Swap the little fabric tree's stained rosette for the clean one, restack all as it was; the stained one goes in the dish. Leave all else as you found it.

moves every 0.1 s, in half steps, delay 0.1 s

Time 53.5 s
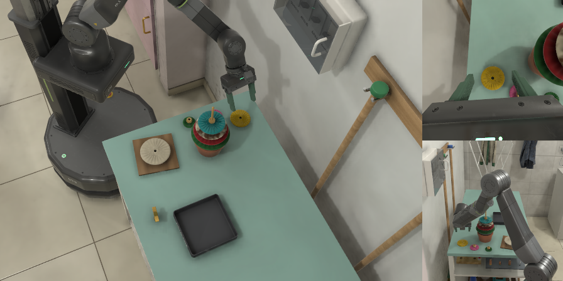C561 R540840475524589461415500448063e462727522

R483390485499518502500
R477392480499518502500
R469396472500518500500
R459404460500518500500
R444430446500518500500
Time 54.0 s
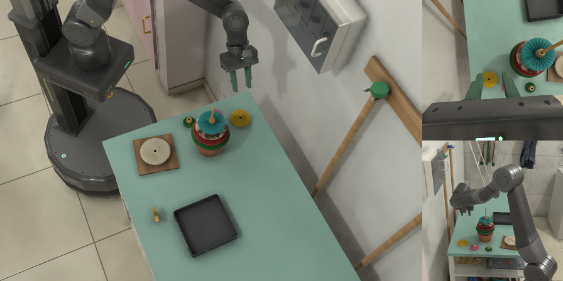C561 R534811470517589458407500462036e448718524

R434458435500518500500
R425482426500518500500
R424498428500518500500
R437508443499514502500
R457510459497508501500
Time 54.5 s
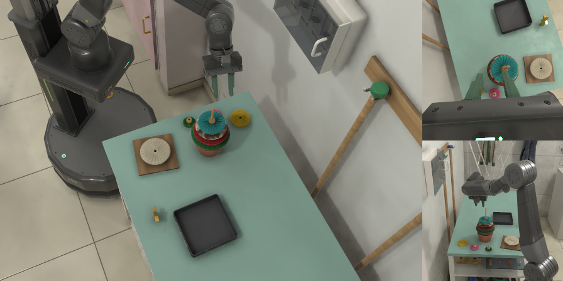C561 R517801452510589456402501478036e438714520

R478506481
R491502496
hold
hold
R499512502
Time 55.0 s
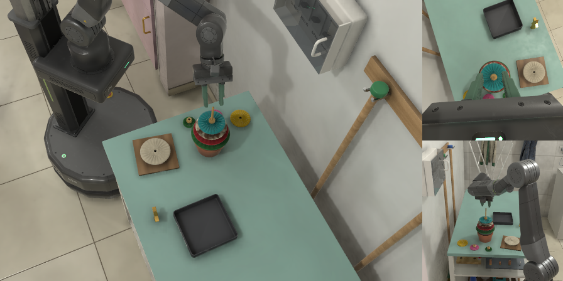C561 R512803446508589455402500482036e436713518

R498528499
R498550499
R497566501
R497574501
R497570501
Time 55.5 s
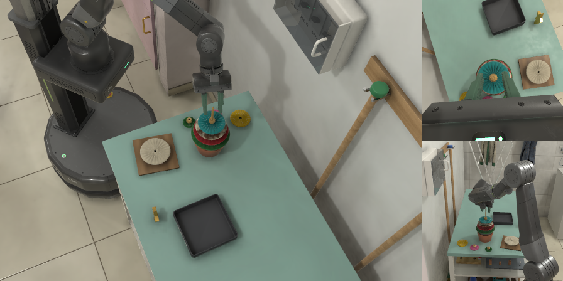C561 R512815446508589455402500482036e440715516

R499554502
R499534502
R497516501
R497506501
R497502501
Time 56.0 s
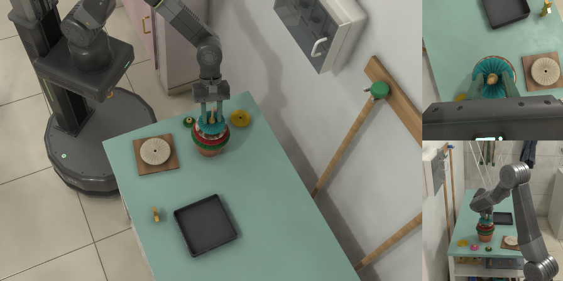C561 R512826446508589455402500482036e446719513

hold
hold
R499498502500500500481
hold
hold
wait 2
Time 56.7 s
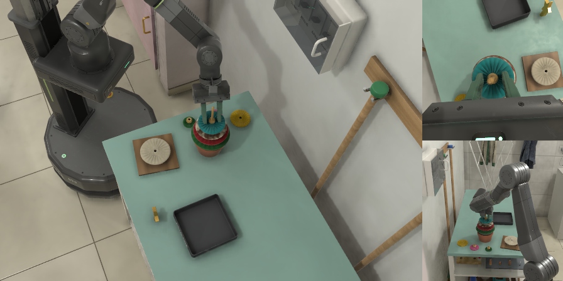C561 R512826446508589455402500482030e447719513

hold
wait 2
R497484501
R497468501
R497446501
R499432502
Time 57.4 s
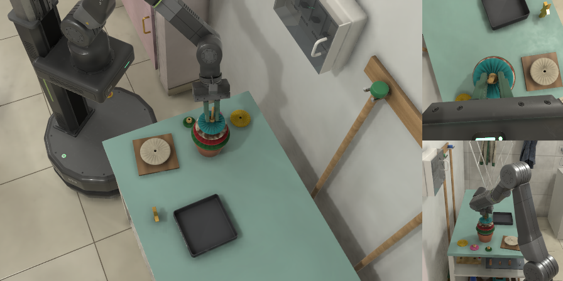C561 R512823446508589455402500482020e445718514

R499424502
R500426500
R498442499
R497460501
R497478501
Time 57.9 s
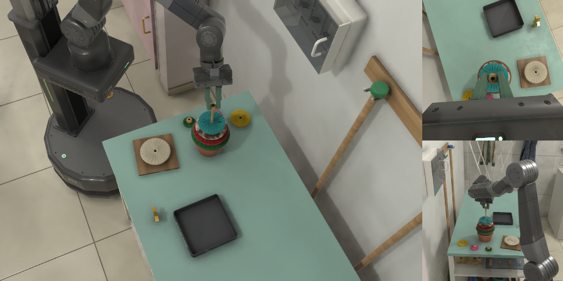C561 R512805446508589455402500482020e437714517

hold
hold
hold
R514500518500496500500
R534504536500492500500
R554514557500486500500
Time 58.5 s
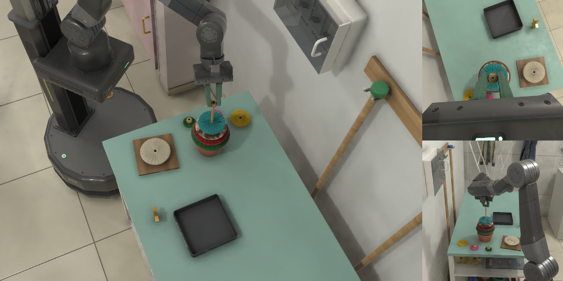C561 R513803447509589455402500481020e437714518

R566526570501482498500
R568544571501480498500
R563562566500478500500
R554578557500478500500
R544588546501480498500
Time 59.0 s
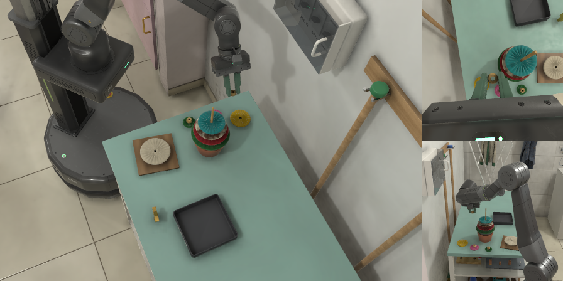C561 R529812464516589457406500465020e446717522

R534598536501480498500
R528604529500478500500
R520606523500478500500
R514608518501478498500
R508608511501478498500
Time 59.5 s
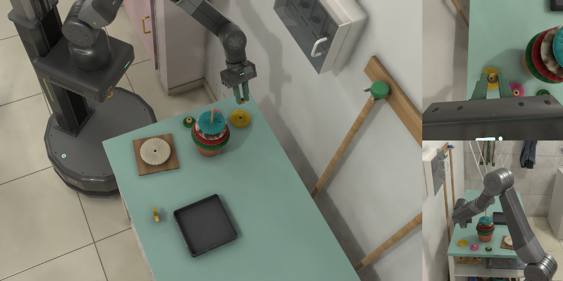C561 R539839474523589461415499448020e462726522

R505604507501480498500
R502582505500486500500
R499556502500492500500
R497528501
R498510499501500498516
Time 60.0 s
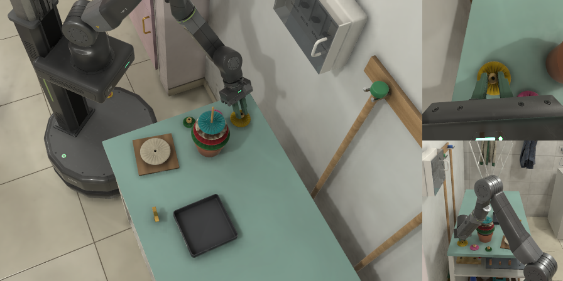C561 R541864476529589465424500435020e474738518

hold
hold
hold
hold
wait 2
R497478501500504500500
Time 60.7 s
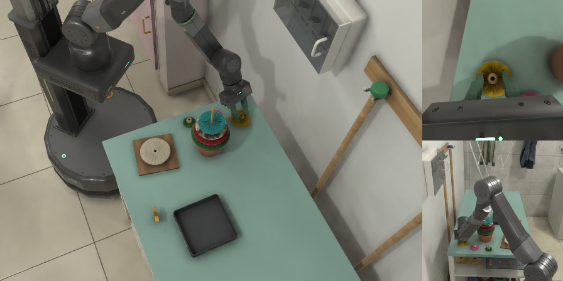C561 R541865476530589466424500435036e475739517

R496452498500508500540
R496422498500512500540
R495404497500514500540
R491392496500518500540
R490390493500518500540
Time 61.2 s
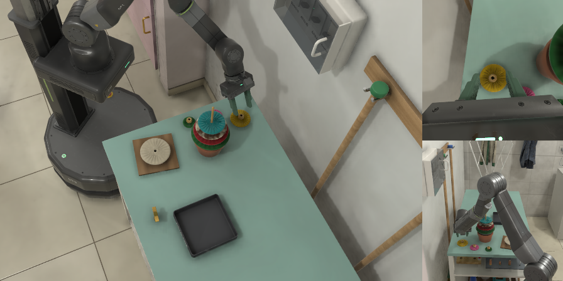C561 R540850476527589463419501442061e467731521

R488390492500518500525
R486390489499518502500
R482392482499518502500
R476394477500518500500
R467400468500520500500
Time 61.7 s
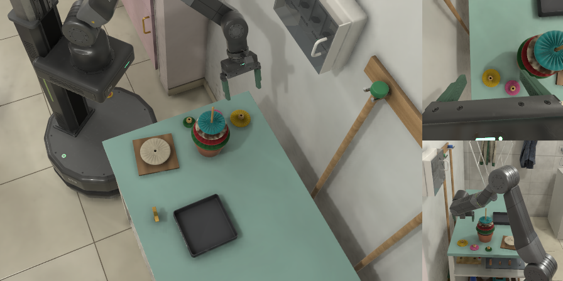C561 R537821473520589459410500456104e453720524

R457410459500518500500
R445436444499518502500
R433464432500518500500
R426488424500518500500
R425498426498518499500
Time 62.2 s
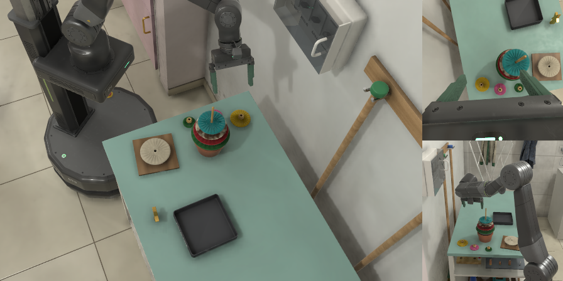C561 R525801460513589457404500472104e441715522

R439506442497514501500
R459510460499508502500
R480508481
R493502497
hold
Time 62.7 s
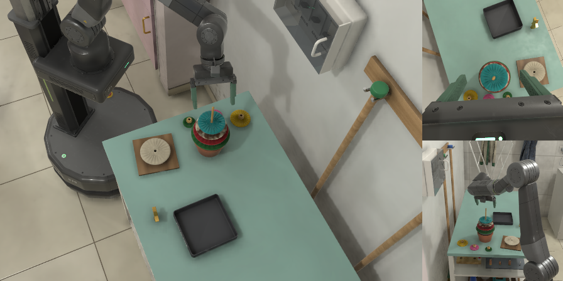C561 R512803446508589456402500482104e437714518

hold
R499514502
R499534502
R499558502
R499574502
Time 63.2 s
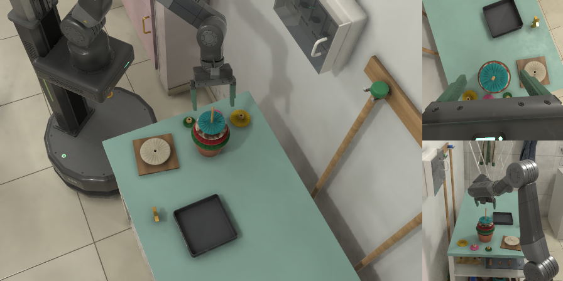C561 R512806446508589455402500482104e438714517

R499582502
R497580501
R497562501
R497540501
R497520501
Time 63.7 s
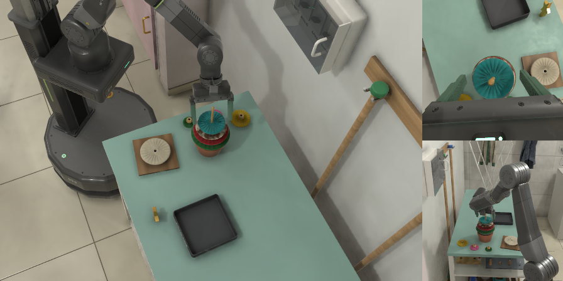C561 R512826446508589455402500482104e447719513

R497508501
hold
hold
R499498502501500498465
hold
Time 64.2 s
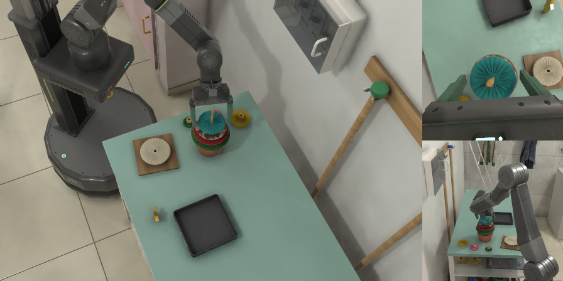C561 R512829446508589455402500482104e448720512

hold
hold
hold
hold
hold
